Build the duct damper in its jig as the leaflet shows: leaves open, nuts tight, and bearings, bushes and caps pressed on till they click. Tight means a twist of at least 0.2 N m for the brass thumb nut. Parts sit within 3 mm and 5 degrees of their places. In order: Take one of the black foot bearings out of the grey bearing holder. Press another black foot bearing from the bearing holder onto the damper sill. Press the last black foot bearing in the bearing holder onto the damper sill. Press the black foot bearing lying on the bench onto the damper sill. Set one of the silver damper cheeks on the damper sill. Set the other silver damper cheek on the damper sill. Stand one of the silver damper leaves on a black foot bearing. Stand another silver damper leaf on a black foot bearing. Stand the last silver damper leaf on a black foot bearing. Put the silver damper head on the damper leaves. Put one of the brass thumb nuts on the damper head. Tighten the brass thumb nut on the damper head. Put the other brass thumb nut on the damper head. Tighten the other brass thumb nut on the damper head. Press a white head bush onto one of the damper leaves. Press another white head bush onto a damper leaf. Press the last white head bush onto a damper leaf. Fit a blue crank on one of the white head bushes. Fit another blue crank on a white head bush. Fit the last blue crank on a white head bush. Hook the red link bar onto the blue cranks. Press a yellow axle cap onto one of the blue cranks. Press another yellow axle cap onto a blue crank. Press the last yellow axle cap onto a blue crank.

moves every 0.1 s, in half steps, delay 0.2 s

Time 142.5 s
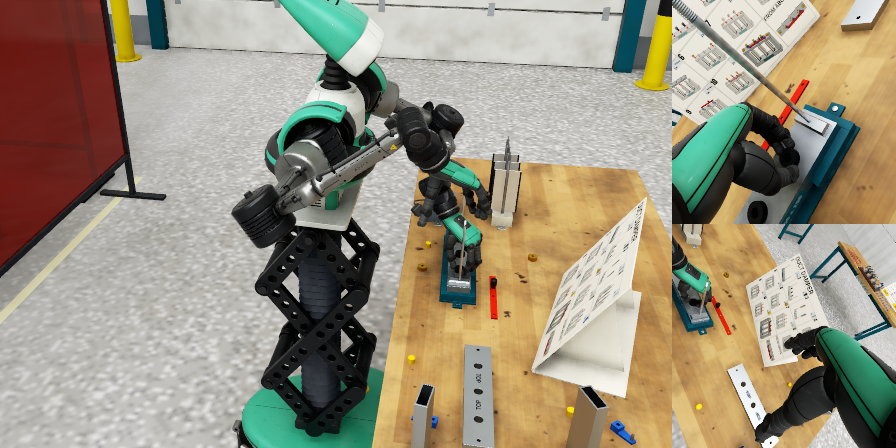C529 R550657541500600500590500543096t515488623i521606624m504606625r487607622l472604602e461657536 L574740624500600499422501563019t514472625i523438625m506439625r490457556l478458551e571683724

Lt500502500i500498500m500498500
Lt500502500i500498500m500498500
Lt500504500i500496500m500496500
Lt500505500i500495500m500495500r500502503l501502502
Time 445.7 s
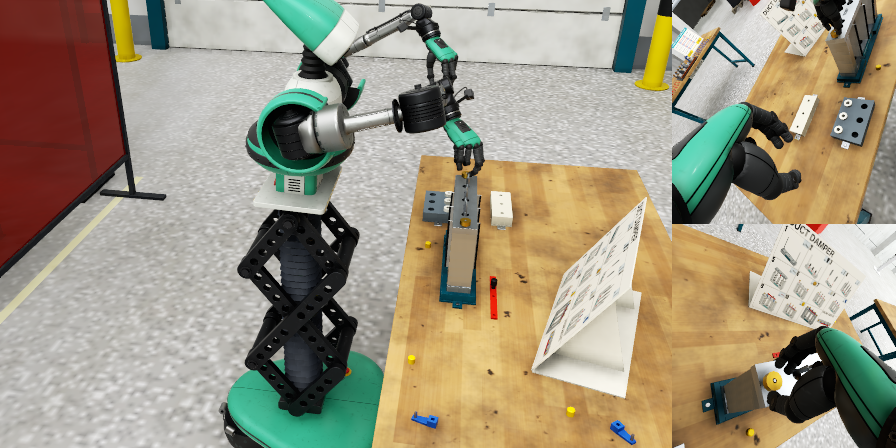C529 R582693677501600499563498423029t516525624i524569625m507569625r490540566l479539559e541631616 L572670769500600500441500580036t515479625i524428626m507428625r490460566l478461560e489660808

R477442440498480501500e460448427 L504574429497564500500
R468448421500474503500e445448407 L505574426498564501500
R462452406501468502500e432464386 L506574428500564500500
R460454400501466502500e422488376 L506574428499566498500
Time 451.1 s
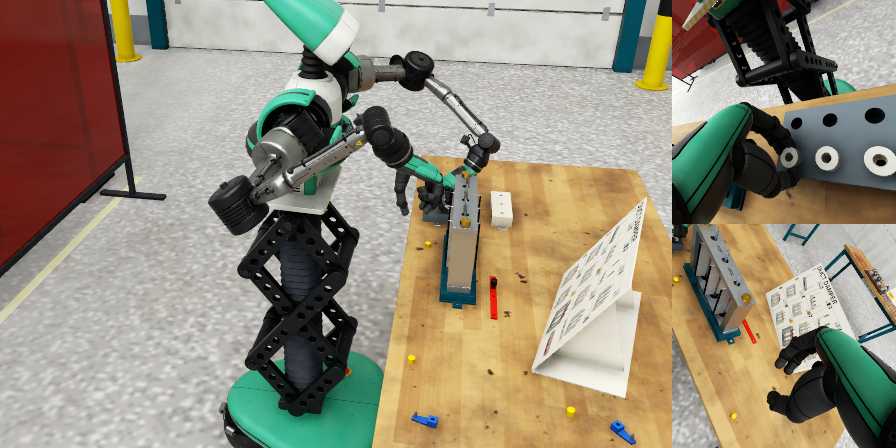C529 R536665562500600500590500543029t516525624i524569625m507569625r490540566l479539559e446663558 L578743712500600500593500536022t513476625i524439626m507439625r490460561l479461556e553658771

Ll500499498
Lr500499498l500499498
hold
hold
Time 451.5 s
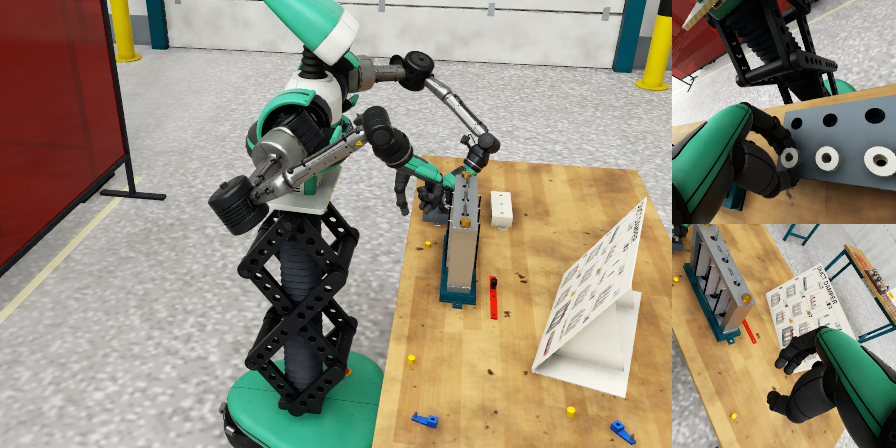C529 R536665562500600500590500543029t516525624i524569625m507569625r490540566l479539559e446663558 L578743712500600500593500536022t513476625i524439626m507439625r490459557l479460552e553658771

Lt504486497r499499499l500499499
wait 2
L501494502r500498499l500499499
L501486502
L500470500t501489497e498480507
L502456499e498474507
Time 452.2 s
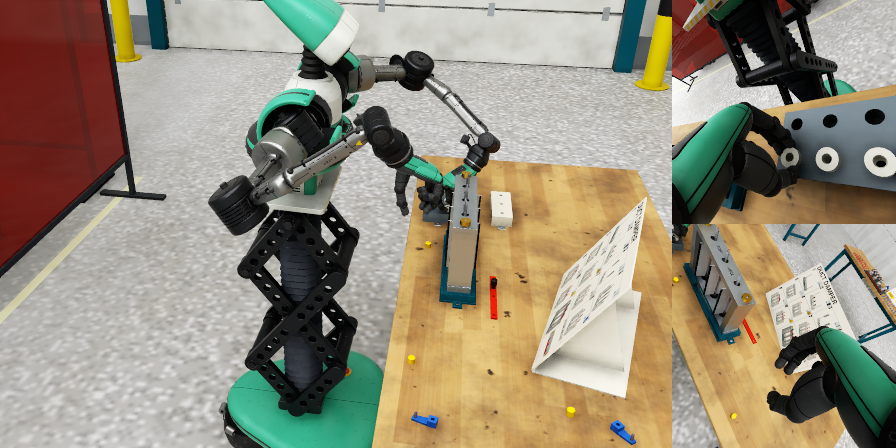C529 R536665562500600500590500543029t516525624i524569625m507569625r490540566l479539559e446663558 L578741712500600500593500536019t515473624i524439626m507439625r490457556l478458551e553657772

L501438494500498500500e496470508
L502424489500496500500
L500412480500494500500
L501404474501492502500
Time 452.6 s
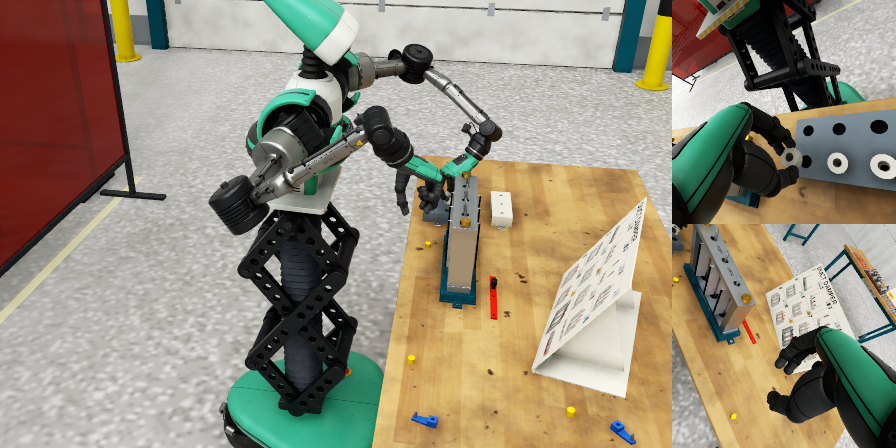C529 R536665562500600500590500543029t516525624i524569625m507569625r490540566l479539559e446663558 L578729711500600500593500538019t514473624i524439626m507439625r490457556l478458551e552651774

L502398469501490502500e497460500
L502396463500488500500e501460494
L501394462500486500500e502462489
L501392462500486500500e502462486
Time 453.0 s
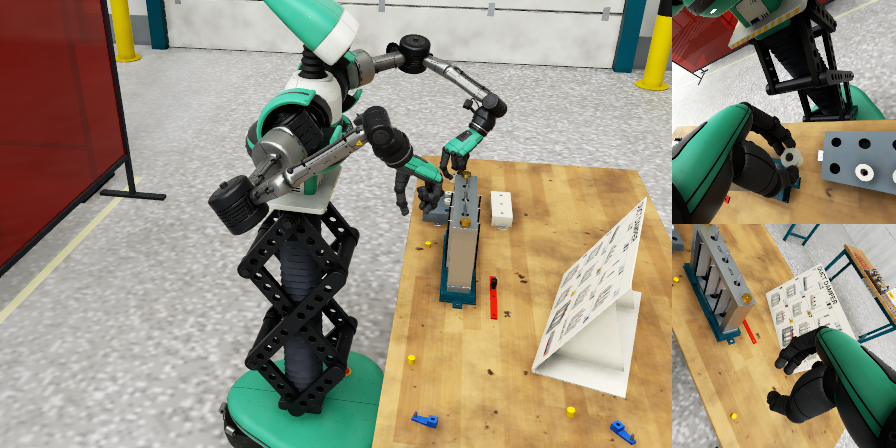C529 R536665562500600500590500543029t516525624i524569625m507569625r490540566l479539559e446663558 L579707704500600500590500544019t514473624i524439626m507439625r490457556l478458551e551644774

L503394460498488501500e503458480
L503402458498488501500
L503416448500486500500
L503434435501486502500
